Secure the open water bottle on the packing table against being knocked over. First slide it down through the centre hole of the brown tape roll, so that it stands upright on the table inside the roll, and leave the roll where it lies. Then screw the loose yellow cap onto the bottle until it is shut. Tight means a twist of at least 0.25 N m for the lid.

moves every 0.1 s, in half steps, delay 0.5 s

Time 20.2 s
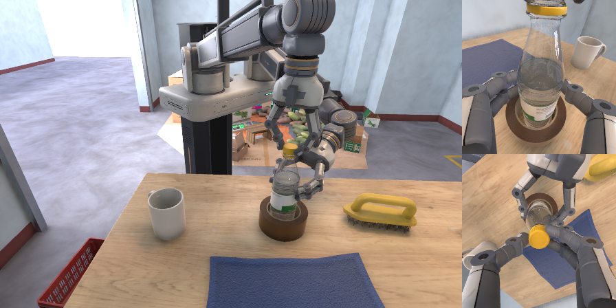C528 R539559371500600500581500442021t500479645i512517646m488518646e529504394 L540586372430534437433500574052t500536645i512468646m488467646e577560435

R499502503501614502500
R499502503501614502500
R499502503501614502500
R499502503500610500500
R499502503500602500500
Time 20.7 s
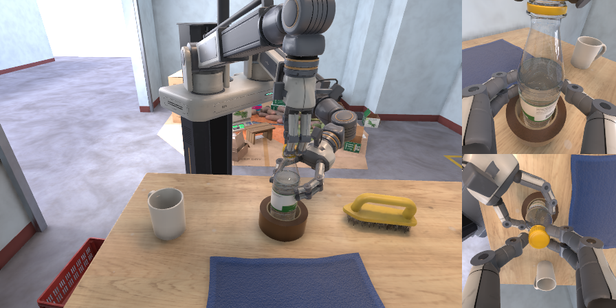C528 R539559371500600500493500400021t500479645i512517646m488518646e529504394 L540586372430534437433500574052t500536645i512468646m488467646e577560435

R499502503502592499500
R499502503502582499500
R499502503500574500500
R499500504501568502500i500483493
R499500504500560500500
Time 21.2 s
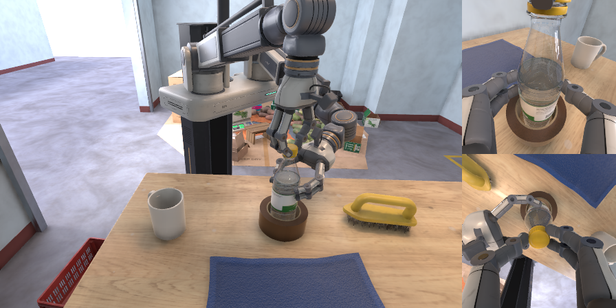C528 R539560371500600499412500452021t500479645i512516646m488518646e529504394 L540586372431534437433500574052t500536645i512468646m488467646e577560435

R499500504500552500500
R499500504502534499500i500488495m500477491
hold
Rt500525489i500492497
hold
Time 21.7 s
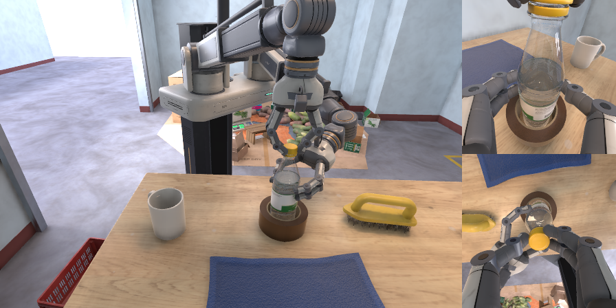C528 R539560371500600500401500516020t500479645i512513645m488519646e529504394 L540586372430534437434501575052t500536645i512468646m488467646e577560434

Rt500519492i500494498m500482493
R499498504t500507498i500498499m500494498
R499496504t500499500i500501500m500501500
Rt500498500i500502500m500502500
R499494503500494500500t500497500i500503500m500503500
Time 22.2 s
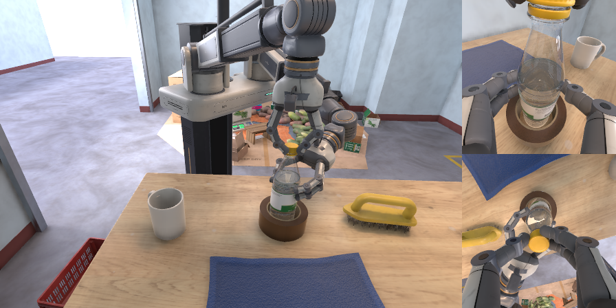C528 R539560371500600500406500534018t500479645i512509644m488519646e529504393 L540585372430534437433501575052t500536645i512468646m488467646e577560434

R499494503498456501500t500497500i500505500m500504500
R499494503497414499500t500488500i500521502m500511500
R501496504499392498500t500487499i500521502m500509500
R501496504500394500500t500491499i500515502
R501498502500432500500t500499500
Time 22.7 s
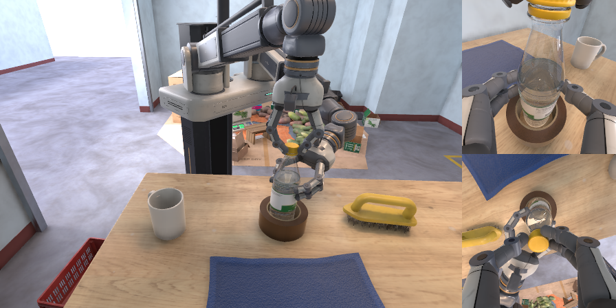C528 R539560371500600501406500534022t500476645i512510644m488521646e529504394 L540585372430534437433501574052t500536645i512468646m488467646e577560435

R499498503500474500500t500503501
hold
Ri500501500
R501496504
R502496508
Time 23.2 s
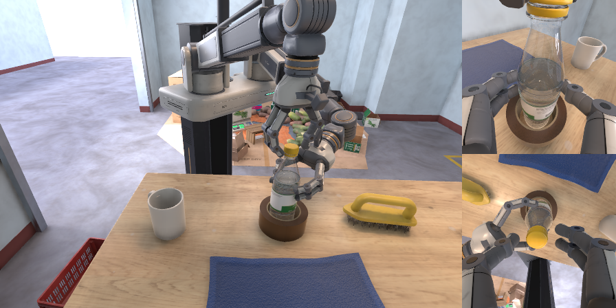C528 R539559371500600500409500459051t500463645i512531646m488531646e529504394 L540586372431534437433500574052t500536645i512468646m488467646e576560435

R504498511t500505499i500496500m500496500
R503498510
Rt500505500i500495501m500496501
Rt500504500i500496500m500496500
Rt500504500i500495500m500495500
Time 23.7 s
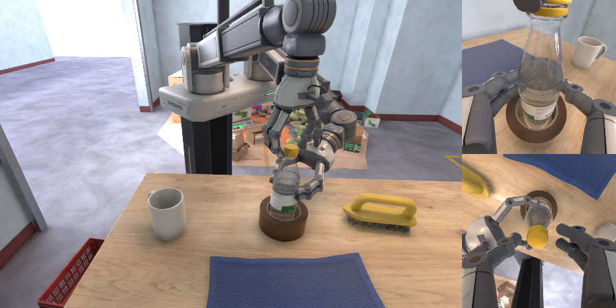C528 R539559371500600500411500455048t500466646i512532646m488532646e529504394 L540586372431534437433500574052t500536645i512468646m488467646e576560435

Rt500505500i500495500m500495500
Rt500505500i500495500m500495500
Rt500504500i500495500m500495500
Rt500504500i500498500m500495500
Rt500502500i500501500m500495500
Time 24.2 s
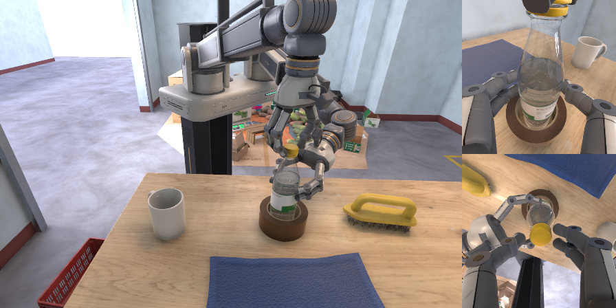C528 R539560373500600500410500455037t500473645i512527647m488527647e529504395 L540586372431534437433500574052t500536645i512468646m488467646e576560435

Rt500499500i500501500m500495500
Rt500501500i500498500m500499500
Rt500511496i500490497m500493497
Rt500520492i500484495m500487495
Rt500517494i500487496m500489496
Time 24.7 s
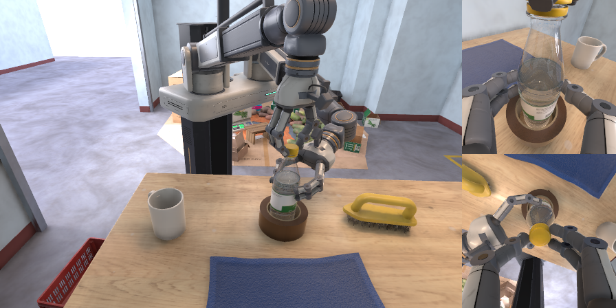C528 R539560372500600500410500456026t500478645i512522647m488520647e529504395 L540586372431534437433500574052t500536645i512468646m488467646e576560435

R501498502t500518493i500485495m500487495
R501500502
Ri500484495
Rt500519492i500483494m500486495
Rt500522490i500481493m500484494
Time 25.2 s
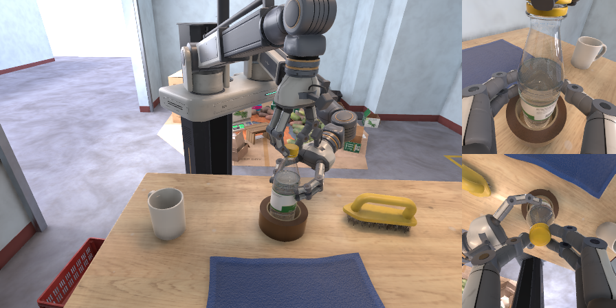C528 R539560372500600500410500455022t500480645i512521647m488517646e529504395 L540586372430534437433500574052t500536645i512468646m488467646e577560435

Rt500524489i500479492m500482493
R501500504499502498500
R501500504499522498500
R501498502500544500500
R501498502501554502500
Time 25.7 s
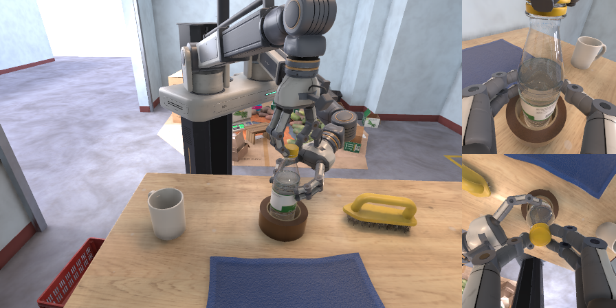C528 R539560372500600500410500455021t500481645i512521646m488517646e530504395 L540586372430534437433500574052t500536645i512468646m488467646e577560435

R503500501500552500500
R501498502500534500500
hold
hold
R501498504
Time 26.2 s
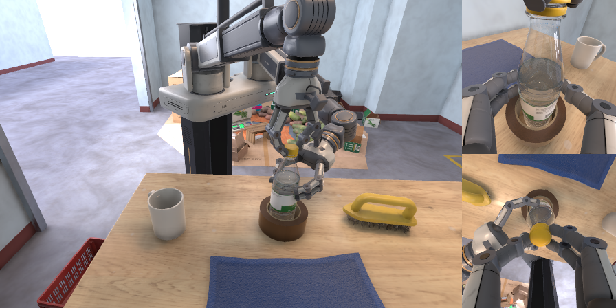C528 R539560372500600500403500474020t500481645i512521646m488517646e529504395 L540586372430534437433500574052t500536645i512468646m488467646e577560434

Rt500518492i500484495m500486495 Lt500487498i500511498m500512498
R501496504t500506498i500494499m500495499 Lt500496499i500504499m500504499
R499492503t500499500i500501500m500501500 Lt500501500i500499500m500499500
R499482503t500498500i500502500m500502500 L499496503t500502500i500498500m500498500
R499470503499504498500t500498500i500503500m500503500 L501494504t500502500i500497500m500497500
